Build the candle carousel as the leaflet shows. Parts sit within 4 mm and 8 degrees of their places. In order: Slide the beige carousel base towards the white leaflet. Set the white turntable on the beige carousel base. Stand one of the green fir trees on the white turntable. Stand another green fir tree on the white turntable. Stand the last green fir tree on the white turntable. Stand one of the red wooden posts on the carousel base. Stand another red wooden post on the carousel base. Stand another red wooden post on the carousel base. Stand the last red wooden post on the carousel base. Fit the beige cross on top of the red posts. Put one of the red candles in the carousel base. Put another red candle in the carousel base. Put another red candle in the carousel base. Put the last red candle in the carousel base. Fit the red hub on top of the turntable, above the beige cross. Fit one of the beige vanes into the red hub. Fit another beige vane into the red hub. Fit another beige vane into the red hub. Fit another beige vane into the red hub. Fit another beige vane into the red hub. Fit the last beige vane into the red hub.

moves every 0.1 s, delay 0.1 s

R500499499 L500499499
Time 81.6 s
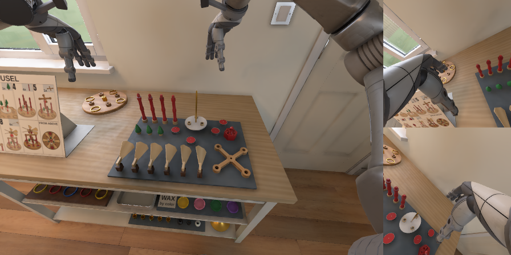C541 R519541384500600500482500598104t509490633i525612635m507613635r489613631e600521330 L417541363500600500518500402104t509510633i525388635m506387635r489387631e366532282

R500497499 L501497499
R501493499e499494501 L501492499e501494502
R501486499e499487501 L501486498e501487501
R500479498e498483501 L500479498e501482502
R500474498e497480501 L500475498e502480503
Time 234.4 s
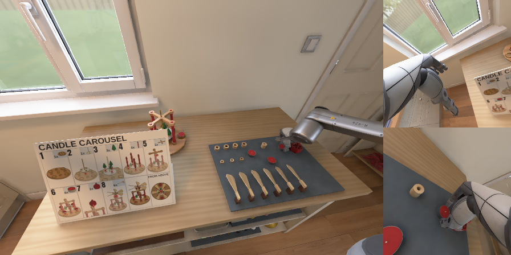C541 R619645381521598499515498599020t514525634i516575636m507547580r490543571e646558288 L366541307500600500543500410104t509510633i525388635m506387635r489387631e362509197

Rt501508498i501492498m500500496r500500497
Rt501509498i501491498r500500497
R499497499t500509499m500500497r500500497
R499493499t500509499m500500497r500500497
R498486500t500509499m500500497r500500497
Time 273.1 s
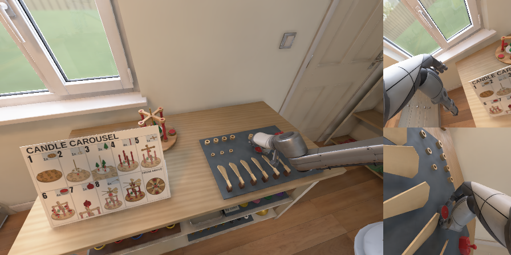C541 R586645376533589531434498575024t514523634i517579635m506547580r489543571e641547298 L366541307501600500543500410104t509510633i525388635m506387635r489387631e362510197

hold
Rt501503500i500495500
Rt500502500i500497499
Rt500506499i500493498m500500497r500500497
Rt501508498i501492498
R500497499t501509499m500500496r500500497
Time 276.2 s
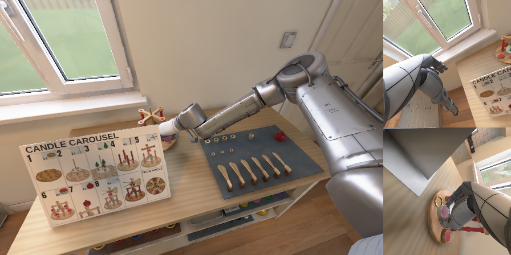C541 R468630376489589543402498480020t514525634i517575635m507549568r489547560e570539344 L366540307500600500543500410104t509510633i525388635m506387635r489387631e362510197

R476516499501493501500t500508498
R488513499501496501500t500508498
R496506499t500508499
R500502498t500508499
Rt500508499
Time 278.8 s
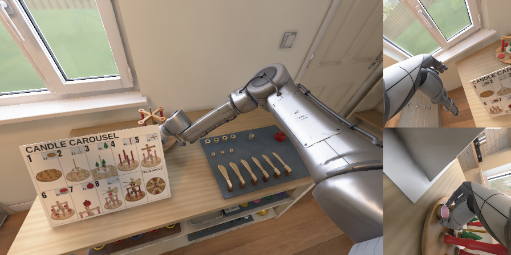C541 R456641376486589543405501468020t514526634i517575635m507549568r489547560e557547345 L367540307501600500543500410104t509510633i525388635m506387635r489387631e363510197

Rt500508499
R501499499t500506499i500494499
Rt500502500i500498500
Rt500500499i500501500
Rt500499500
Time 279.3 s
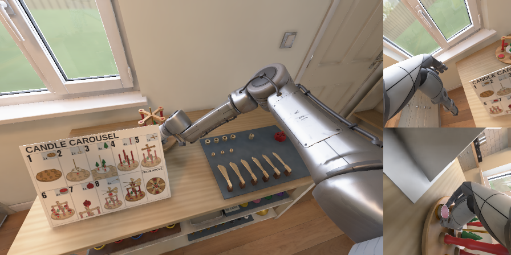C541 R456641376486589543405501468021t514525634i516575635m507549568r489547560e557547345 L367540307501600500543500410104t509510633i525388635m506387635r489387631e363510197

Rt500499500i500501500
Rt500499500
Rt499497500i500503500
Rt499496500i500504500
Ri500504500m500499505r500498505
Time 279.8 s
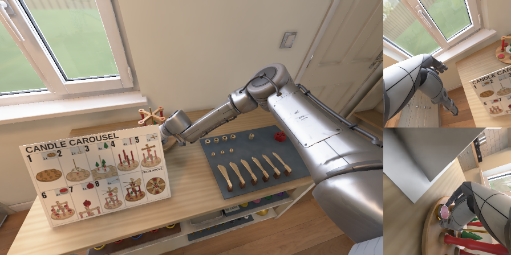C541 R456641376486589543405501468025t514522634i516578635m507549568r489547560e557547345 L367540307501600500543500410104t509510633i525388635m506387635r489387631e363510197

Rm500499506r500497507
Rm500500506r500497507
R501495499i500501500m500500506r500499506
R501490499m500499506
R502482499
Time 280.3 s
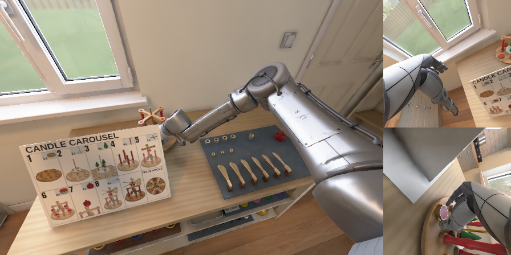C541 R456640376486589543405500468029t514520634i516582635m507548577r489543569e557546345 L367540307501600500543500410104t509510633i525388635m506387635r489387631e363510197

R504476499r500500501
R512472500500503500500m500500501
R522474500499506500500
R535480501497510500500
R545486503497513500500
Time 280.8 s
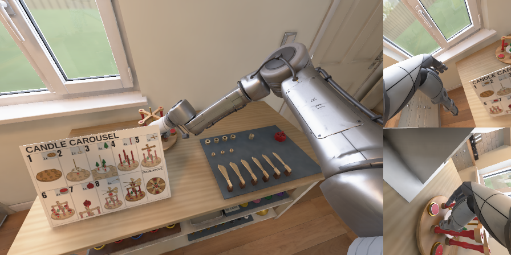C541 R463627377488590543403500474029t514520634i516582635m507547580r489544571e562535344 L367540307501600500543500410104t509510633i525388635m506387635r489387631e363510197

R552491504496516500500
R554495504496518500500
R554497504496518500500
R554496504496518500500e537491487
R554496504496518500500e534492486
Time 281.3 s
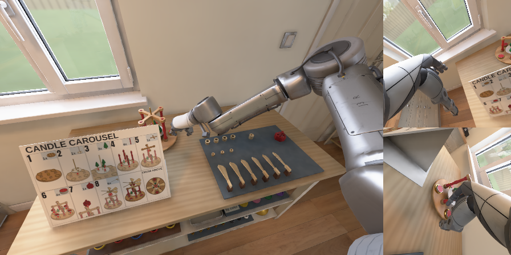C541 R491624379501593538400499505029t514520634i516582635m507547580r489544571e585531339 L366540307501600500543500410104t509510633i525388635m506387635r489387631e362510197

R554496505496518500500
R555497505496518501500
R555496505496518501500
R555496505496518501500
R555497505497518502500
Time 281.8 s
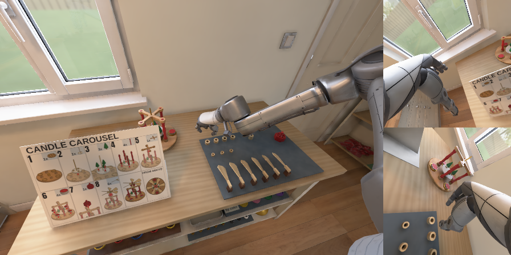C541 R521623382511595529408499539029t514520634i516582635m507547580r489544571e606529330 L366540307501600500543500410104t509510633i525388635m506387635r489387631e362510197

R554497506497519502500e527496478
R554498508497520502500e523495479
R554498509497521503500e521498480
R555499509497522503500
R555498509497522503500
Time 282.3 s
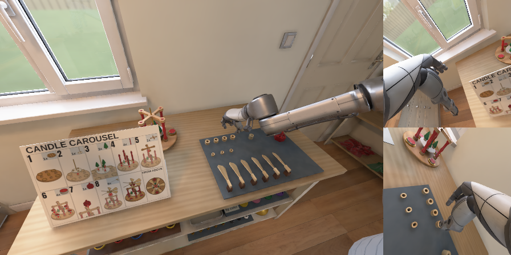C541 R551622387514597518429497570029t514520634i516582635m507547580r489544571e622527317 L366540307501600500543500410104t509510633i525388635m506387635r489387631e362510197

R555499508497522504500
R555499508498522504500
R555499509499522504500
R554499509499522504500e510500486
R555498509499522504500e508498488
